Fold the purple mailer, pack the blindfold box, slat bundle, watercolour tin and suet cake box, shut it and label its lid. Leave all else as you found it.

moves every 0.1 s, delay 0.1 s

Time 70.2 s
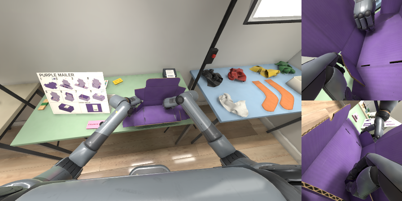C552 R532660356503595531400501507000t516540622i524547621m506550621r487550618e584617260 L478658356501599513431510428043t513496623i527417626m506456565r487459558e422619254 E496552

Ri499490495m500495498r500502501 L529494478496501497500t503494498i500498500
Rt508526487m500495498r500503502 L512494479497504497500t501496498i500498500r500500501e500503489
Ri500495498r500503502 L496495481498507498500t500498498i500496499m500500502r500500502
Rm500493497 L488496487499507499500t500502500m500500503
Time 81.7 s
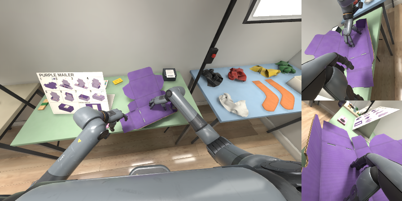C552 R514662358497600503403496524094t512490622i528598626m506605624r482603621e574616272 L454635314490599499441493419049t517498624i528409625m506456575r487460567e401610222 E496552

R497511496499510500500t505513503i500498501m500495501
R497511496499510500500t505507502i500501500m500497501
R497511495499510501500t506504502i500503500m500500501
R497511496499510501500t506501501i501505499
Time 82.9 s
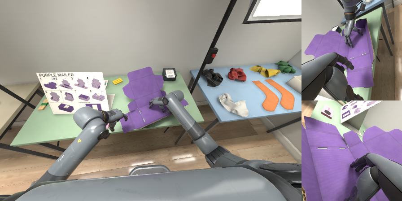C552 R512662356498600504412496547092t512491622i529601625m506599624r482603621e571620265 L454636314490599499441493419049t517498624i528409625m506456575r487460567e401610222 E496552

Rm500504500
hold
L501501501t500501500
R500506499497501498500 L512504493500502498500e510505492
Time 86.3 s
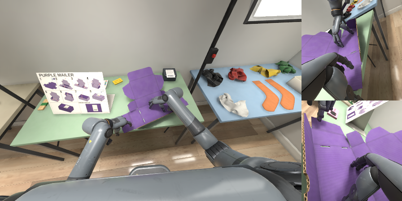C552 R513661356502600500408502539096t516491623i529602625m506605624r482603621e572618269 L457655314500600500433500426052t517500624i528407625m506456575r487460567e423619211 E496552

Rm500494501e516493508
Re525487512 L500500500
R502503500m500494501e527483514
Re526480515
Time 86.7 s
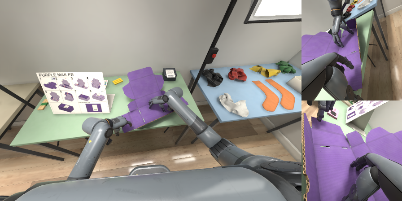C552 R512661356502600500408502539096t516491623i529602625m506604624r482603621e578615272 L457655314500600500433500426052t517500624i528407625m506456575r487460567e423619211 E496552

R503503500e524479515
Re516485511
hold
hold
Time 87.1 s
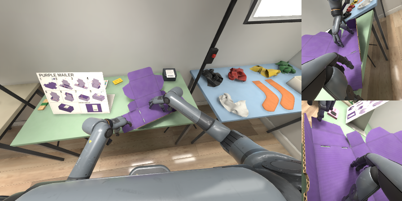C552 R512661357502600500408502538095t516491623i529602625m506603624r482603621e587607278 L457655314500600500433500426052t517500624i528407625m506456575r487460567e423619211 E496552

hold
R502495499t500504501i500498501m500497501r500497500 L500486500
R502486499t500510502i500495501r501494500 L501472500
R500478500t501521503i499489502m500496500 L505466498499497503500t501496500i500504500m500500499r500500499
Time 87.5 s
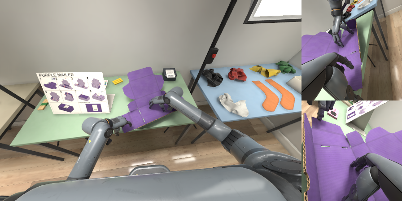C552 R513659356503600500408502538092t516492623i529602625m506600625r482602621e588606278 L457651314500600501433500426052t517500624i528407625m506456575r487460567e422619212 E496552

R499475500500500500500t501523503i499487502m500495500r500495500 L508468495499494506500t500499500i500501500m500499500r500500499e507504507
R501476498t500498499i500500499m500497500r500497500 L510473494499493506500t500496500i500504500m500500499
R502478496500501500500t500491497i500503498m500496499r500495500 L509480495499493506500t500501500i500499500m500500501r500500501
R504482493501506502500t500488497i500504498 L505489497r500500501
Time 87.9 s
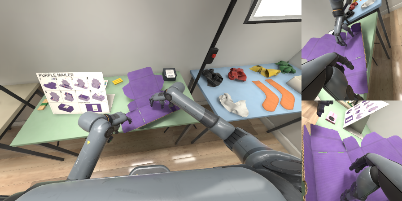C552 R513650356503600500408502538066t517511626i528591627m506596625r483596621e590605279 L459640312493600499438495421049t517498624i528409625m506456575r487460566e424620214 E496552

R506484491503511505500t500497498i500499499m500496499r500495500 L502497499500499501500t500502500
R508487488503514506500t500503500i500496500m500496500
R510488486503515505500t500506500i500495500m500495500r500495500
R511490485504515505500i500495500m500495500
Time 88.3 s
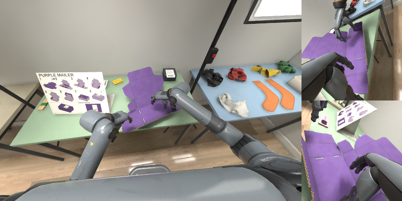C552 R516642351496600504416495554073t517502623i528592625m506591624r483591621e596607268 L461637311490600499442493419051t517499624i528409625m506456575r487460567e425621215 E496552

R512491486504514506500t500505500i500495500m500495500r500495500
R515495483503513505500t500504500i500495500m500496500
R519499481502512503500t500508500i500496500m500498500r500495500
R524505479502511502500t501520499i499490500m500495500
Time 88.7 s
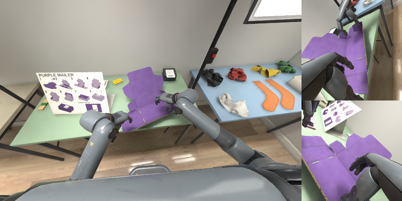C552 R522639345490599511430486570061t517508624i527586625m506585624r484585621e599610252 L461637311490600499441493419051t517499624i528409625m506456575r487460567e425621215 E496552

R527509479502510501500t500503500i500496500r500496500
R524509482501509501500t500501500i500496500m500495500r500496500
R517507487501506501500t499495500
R509505493500503500500
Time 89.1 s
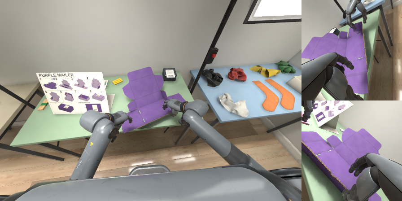C552 R532642337490598514441482579048t517515624i527580625m506581624r484581621e601609236 L460637311490600499441493419051t517499624i528409625m506456575r487460567e425621216 E496552

hold
hold
hold
hold
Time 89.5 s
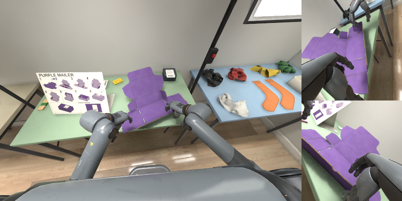C552 R534643336490598515442482579048t517515623i527579625m506580624r484580621e601609235 L460637311490600499441493419051t517499624i528409625m506456575r487460567e425621215 E496552

hold
R500499499
R499498498
R499498497
hold
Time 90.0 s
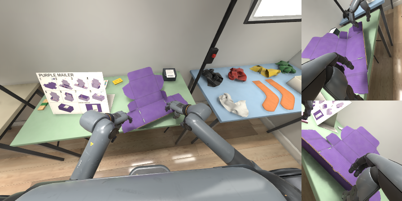C552 R534642335490598515442482579048t517515623i527579625m506580624r484580621e601609235 L460637311490600499441493419051t517499624i528409625m506456575r487460567e425621215 E496552

hold
hold
R499504503t500502500i500497500m500497500r500497500
R499508505t500504500i500498500m500499500r501494500
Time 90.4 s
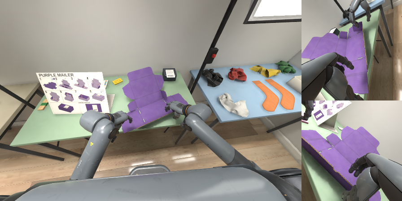C552 R534643335490598515442482579048t517515623i526579625m506580624r484579621e601609235 L460637311490600499441493419051t517499624i528409625m506456575r487460567e425621215 E496552

R498510506t500502500i500498500m500499500r500498500
R498510506t500504500i500495500m500495500r500495500
R498509505t500504500m500495500r500496500
R499510505i500495500r500495500
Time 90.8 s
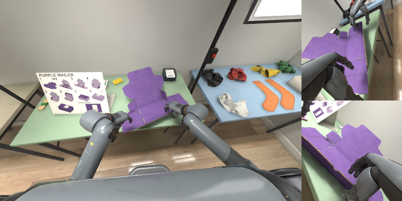C552 R533647337490598514442483579041t517518623i526575625m506576624r485574621e600610236 L460637311490600499441493419051t517499624i528409625m506456575r487460567e425621215 E496552

R498510505t500504500i500495500m500496500r500495500
R498510506t500503500i500495500m500496500r500495500
R498508506t500503500i500495500m500496500r500495500
R499508505t500504500i500496500m500496500
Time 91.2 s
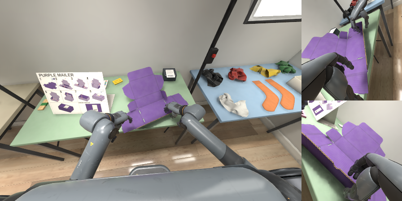C552 R532651340490598514442482579030t517523623i525568625m506570624r486567621e598612239 L460637311490600499441493419051t517499624i528409625m506456575r487460567e425621215 E496552

Rt500504500m500496500
Rt500504500
Rt500503499i500497499m500499500
Rt500501500i500498500m500499500r500498500
Ri500499500m500501500
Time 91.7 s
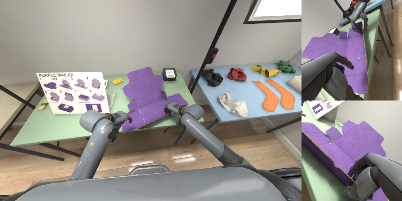C552 R532653341490598515442482579021t517528623i525564624m506566624r486565621e598612239 L460637311490600499441493419051t517499624i528409625m506456575r487460567e425621215 E496552

Rt500506499i500497500m500498500r500498500
Rt500501500i500499500
Rt500502500i500499500m500499500
Rt501507498i500495498m500498499
Rt500499500i500499500m500501500
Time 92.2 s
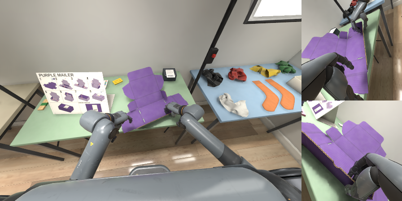C552 R532653341490598515442482579017t517530623i525563624m506565624r486563621e598612239 L460637311490600499441493419051t517499624i528409625m506456575r487460567e425621215 E496552

Rt500505499i500497499m500498500
Rt499497502i500502502m500499501r500498500
Rt500501502i500500501m500496501r500497500
Rt500501500i500499500m500499500
Rt501511497i499493498m500496499
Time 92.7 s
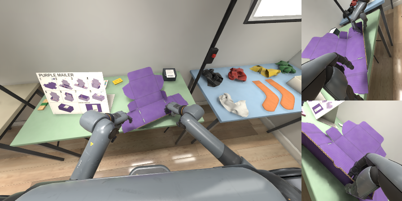C552 R532653341490598515442482579013t517532624i525561625m506562625r486561621e598612239 L460637311490600499441493419051t517499624i528409625m506456575r487460567e425621215 E496552

Rt500503500i500497500m500496500r500497500
Rt500504500i500498500m500498500r500495500
Rt501508498i500496499m500498499
Rt502514494i499493497m500497498
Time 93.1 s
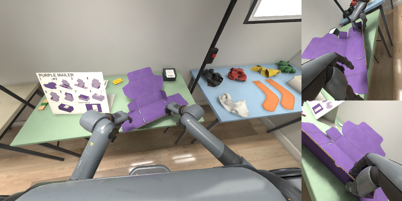C552 R532653341490598515442482579004t517537623i524557624m506559624r486557621e598612239 L460637311490600499441493419051t517499624i528409625m506456575r487460567e425621215 E496552

Rt501513494
Rt501513495i499490496m500496499r500497500
Rt501511496
hold
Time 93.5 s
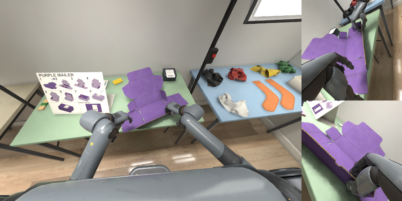C552 R532653341490598515442482580000t517541622i524557624m506556623r487555621e598612239 L460637311490600499441493419051t517499624i528409625m506456575r487460567e425621215 E496552

Rt501512496
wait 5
R496500497500504500500
R492500494500508500500
R489500492500510500500
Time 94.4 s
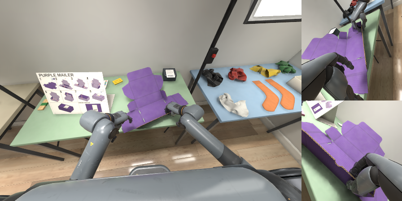C552 R531653340490598515444482581000t517541622i524557624m506556623r487553621e596613238 L460637311490600499441493419051t517499624i528409625m506456575r487460567e425621215 E496552

R489500492500509500500m500497499r500497499
R490500492500509500500
R491500492500509500500
R491500492500509499500
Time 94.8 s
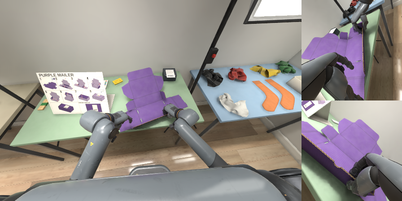C552 R527653337492598516456482588000t517540622i524556624m506555623r487553621e587618232 L461637311490600499441493419051t517499624i528409625m506456575r487460567e425621215 E496552

R490500492500509499500
R490500492500509500500
R491500493500509500500
hold
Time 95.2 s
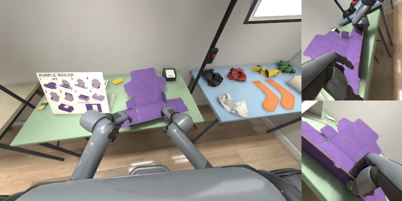C552 R523653334494598517469482593000t517540622i524556624m506555623r487553621e577620226 L461637311490600499441493419051t517499624i528409625m506456575r487460567e425621215 E496552

R498500499500502500500
hold
hold
R500501498500503500500
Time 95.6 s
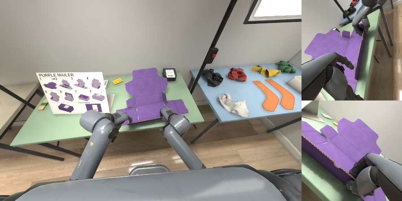C552 R522653333495598517473482595000t517540622i524556624m506555623r487553621e574621224 L460637311490600499441493419051t517499624i528409625m506456575r487460567e425621215 E496552

R499500497500507500500
R499500497500509500500
R498499498500508500500
R499500498
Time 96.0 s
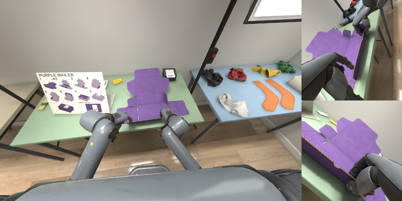C552 R522653332497598518483482597000t517540622i524556624m506555623r487553621e568622221 L461637311490600499441493419051t517499624i528409625m506456575r487460567e425621215 E496552

hold
Rt503513495i499492497m500496498r500496498
hold
R500500500500501500500t502510497i500494498m500497498r500497499
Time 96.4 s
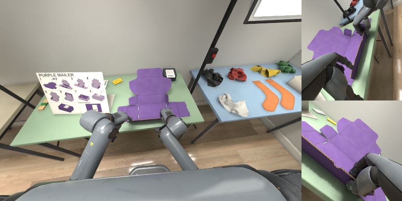C552 R522653331497598518485482597000t517540622i524556624m506555623r487553621e567622220 L460637311490600499441493419051t517499624i528409625m506456575r487460567e425621215 E496552

Rt500503499i500498500m500499500r500499500
Rt499500500i500501500m500501500r500501500
R500499500t500499500i500501500m500502501r500502500
Rt500499500i500502500m500503500r500502500
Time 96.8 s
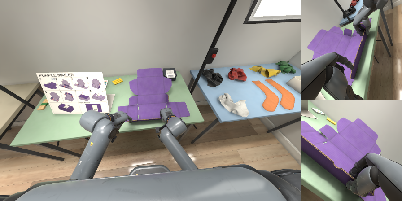C552 R522653331497598518485482597001t517539623i524556624m506556623r487554621e567622220 L461637311490600499441493419051t517499624i528409625m506456575r487460567e425621215 E496552

Rm500502500r500502500
hold
hold
R500499500t500498500m500501500r500501500
R500497499t500497500i500502500m500503500r500503500
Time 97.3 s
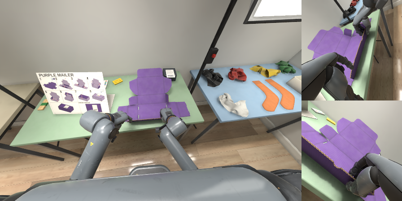C552 R522653331497598518486482597004t517538623i525558624m506558624r487556621e567622220 L461637311490600499441493419051t517499624i528409625m506456575r487460567e425621215 E496552

R500494498i500501500m500501500r500502500
R500489497t500493500i501506500m500506500r499509500
R500485497t500496500i500503500m500502500r499506500
R500484498t500491501i501508501m500508501r499509500
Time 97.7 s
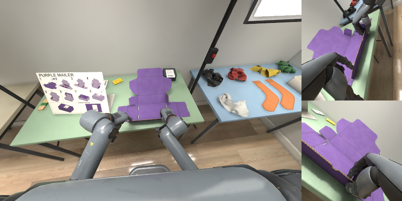C552 R522650331497598518486482597010t517534623i525560624m506561624r486560621e567622220 L460637311490600499441493419051t517499624i528409625m506456575r487460567e425621215 E496552

R500484499t500496501i500503501m500503501r500503500
R499485501500498499500t500492501i501508501m500508501r499507500
R498488504500495499500t500498500i500502500m500501500r500501500
R498490508499490499500t500493500i501506500m500506500r499506500
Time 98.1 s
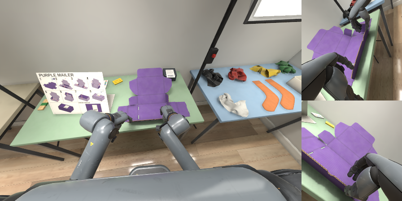C552 R521643330498598518484482597024t516527624i525567625m506567624r486568621e567622221 L461637311490600499441493419051t517499624i528409625m506456575r487460567e425621215 E496552

R498492512497485499500t500499500i500500499m500501500r500500499
R497494515497482499500t500494500i501506500m500506500r500505500
R496495517497481499500t500499500i500501500m500501500r500501500
R496495517497481499500t500494500i501507500m500506500r499507500
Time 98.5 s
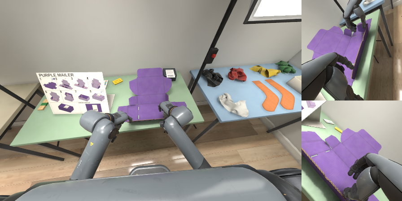C552 R520639335496599514461486591034t516521624i526572625m506573625r485572621e575622236 L460637311490600499441493419051t517499624i528409625m506456575r487460567e425621215 E496552

R496495517498482499500t500499500i500501500m500501500r500502500
R496495517498482499500t500493500i501506500m500506500r499506500
R496496517497482499500t500498500i500501500m500501500r500501500
R496499517497482498500t500493500i501506500m500506500r499506500
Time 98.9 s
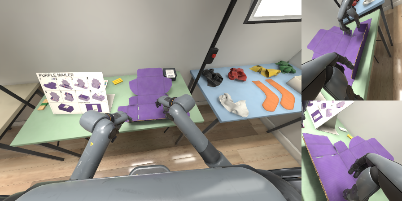C552 R518638342495599509440489579041t516518624i526576625m506576625r485576621e580621247 L461637311490600499441493419051t517499624i528409625m506456575r487460567e425621215 E496552

R497502516498481498500t500499500i500501500m500501500r500501500
R498504515498480498500t500494500i501506500m500506500r499506500
R499507514498480497500t500499500i500502500m500502500r500501500
R499510513498480496500t501493500i501507500m500507500r499507500
